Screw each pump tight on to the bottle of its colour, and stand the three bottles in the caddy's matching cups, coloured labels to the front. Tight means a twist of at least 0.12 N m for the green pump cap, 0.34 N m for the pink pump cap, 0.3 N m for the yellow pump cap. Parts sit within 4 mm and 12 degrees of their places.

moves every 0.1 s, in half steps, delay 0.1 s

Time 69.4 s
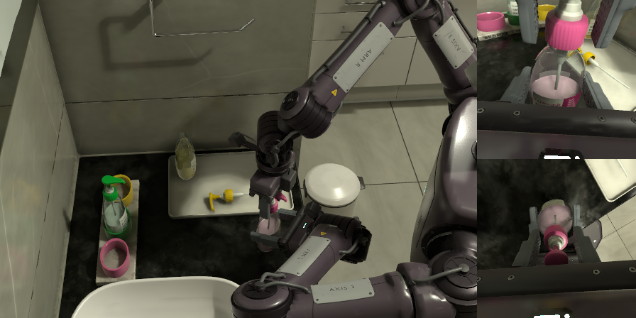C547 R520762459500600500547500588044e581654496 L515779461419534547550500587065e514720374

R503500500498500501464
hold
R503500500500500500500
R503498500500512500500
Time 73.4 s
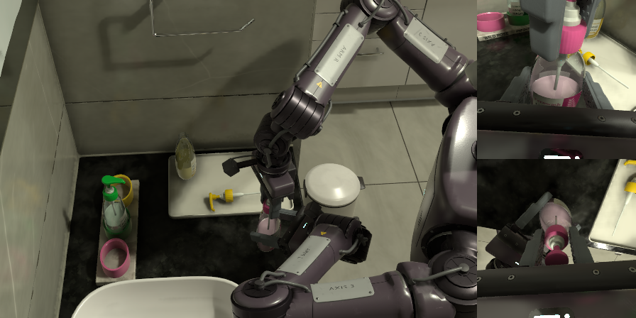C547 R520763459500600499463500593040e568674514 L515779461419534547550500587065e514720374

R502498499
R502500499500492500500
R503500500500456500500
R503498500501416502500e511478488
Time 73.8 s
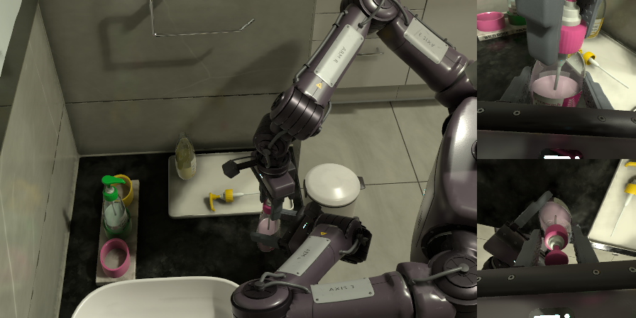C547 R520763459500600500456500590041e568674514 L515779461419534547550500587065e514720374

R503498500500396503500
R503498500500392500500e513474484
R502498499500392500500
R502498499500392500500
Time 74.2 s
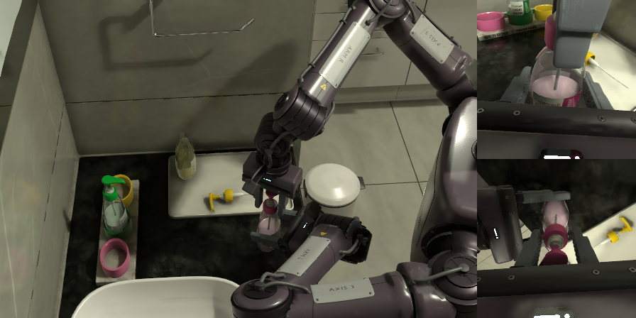C547 R520763459500600500406500534041e570669511 L516778461419534547550500587065e514720374

R503498500500394500500e512476479
R503498500500394500500
R503498500500392500500
R503500500498392501500e516478477
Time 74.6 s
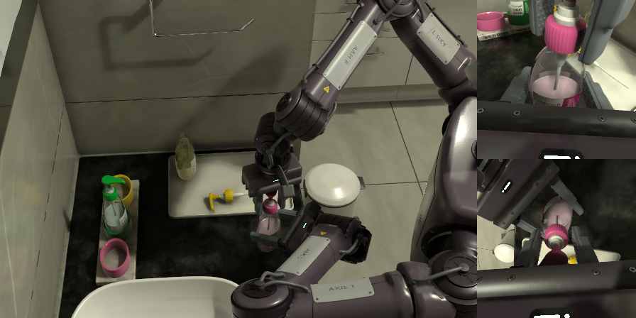C547 R520763459500600500411500455041e573663507 L515779461419534547550500587065e514720374

R503500500498394501500
R503498500501394502500
R503498500501392502500
R503498500500392500500e514482471
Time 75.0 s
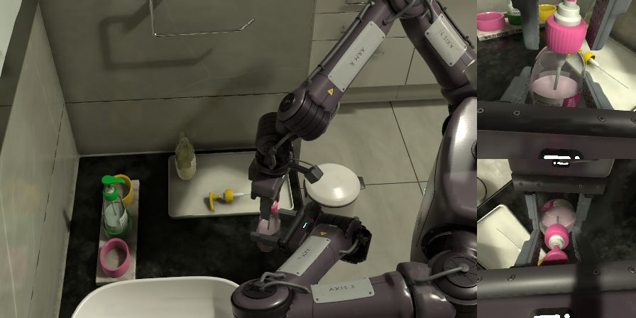C547 R520763459500600500471500404041e577658502 L515779461419534547550500587065e514720374

R503498500500394500500e510488479
R503498500500394500500e503496491
R501498502498392501500e498500497
R501500502498392501500e496504501
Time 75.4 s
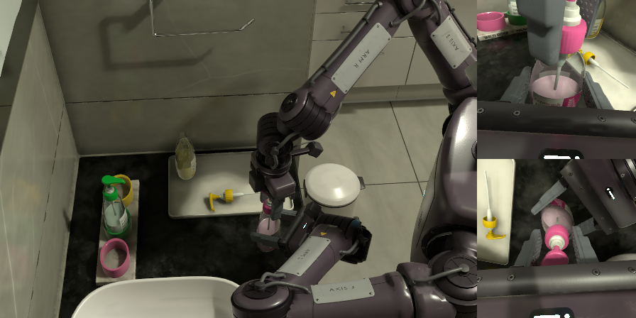C547 R520762459500600500550500413041e579655497 L515779461419534547550500587065e514720374

R503500500500394500500e494506502
R504498499500400500500e498502497
R502498499500438500500
R503498500500478500500
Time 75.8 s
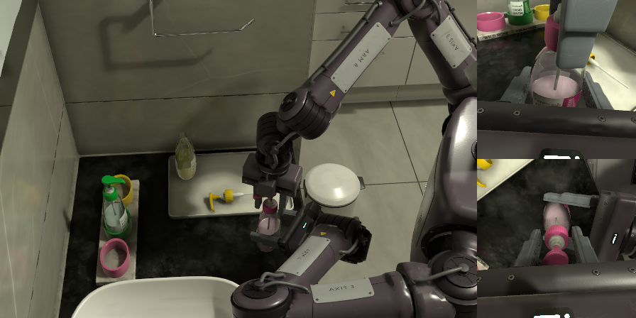C547 R520762459500600500595500470041e580655497 L515779461419534547550500587065e514720374

hold
hold
R502500499500500500460
hold
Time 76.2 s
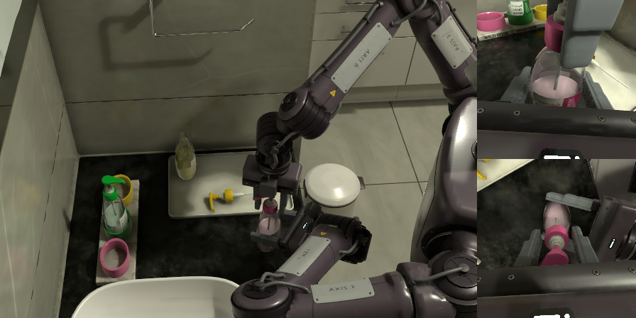C547 R520762459500600500597500474041e580655497 L515779461419534547550500587065e514720374

R503498500
hold
hold
hold
R503498500501504502500
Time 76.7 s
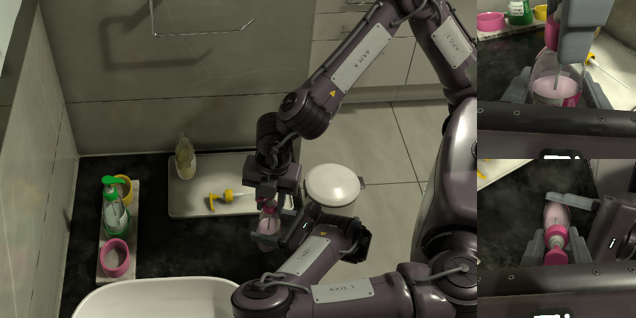C547 R520763459500600500597500474032e580655497 L515778461419534547550500587065e514720374

R503498500501524502500
R501498502500546500500
R501500502500574500500
R501500502500596500500
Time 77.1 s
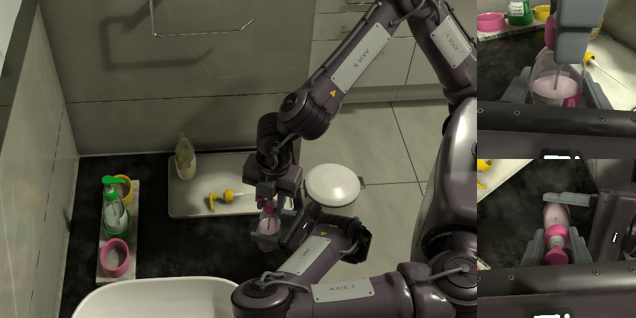C547 R520763459500600500591500458032e579656498 L516778461419534547550500586065e514720374

R503500500501606502500
R503498500501608502500
R503498500501608502500e483522521
R501500502501608502500
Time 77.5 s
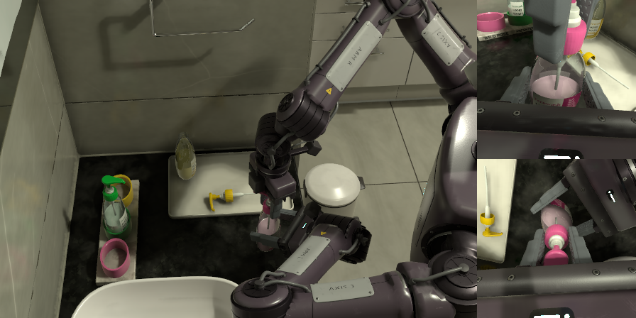C547 R520763459500600500536500407032e575661504 L515778461419534547550500587065e514720374

R501500502501608502500
R501500502501606502500e484524516
R501500502501606502500
R501500502503608500500
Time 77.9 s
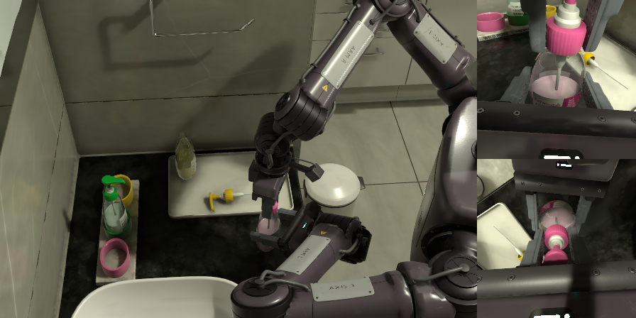C547 R520763459500600499457499410032e572666509 L515778461419534547550499587065e514720374

R501500502503608500500e484524509
R501500502503608500500
R501500502503608500500
R501500502502608499500e491512501
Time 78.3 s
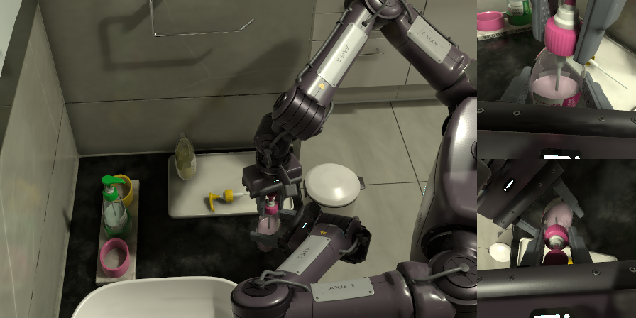C547 R520763459500600499405500470032e569672513 L515778461419534548550499586065e514720374

R501500502502606499500e497502495
R503500500503604500500e497498492
R503500500503594500500e499498491
R503498500503578500500
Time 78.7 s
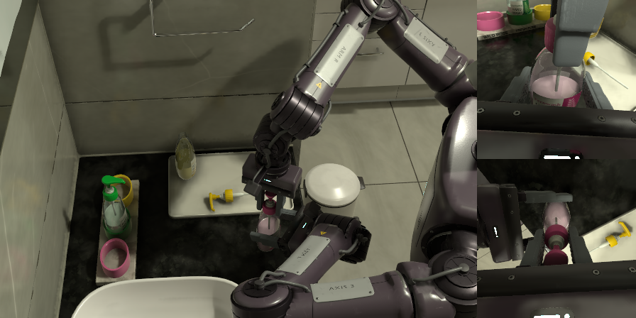C547 R520763459500600499412501548032e568674514 L515779461419534547550499586065e514720374

R503500500502562499500e497502495
R501500502502552499500e500490490
R501498502503542500500
R503500500503532500500
